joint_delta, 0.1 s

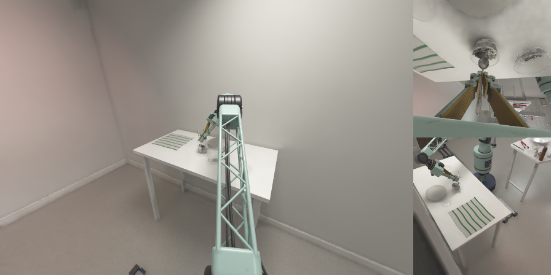R joints 66 58 47 33 106 -131, 554 -732 1030, 29 64 -71, -91 41 0, 6. Torso joints 8. Base. Camera 25 129 1474, 45 -80 -39, -87 -49 0

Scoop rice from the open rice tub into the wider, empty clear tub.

R480452572442411490494 B500500500
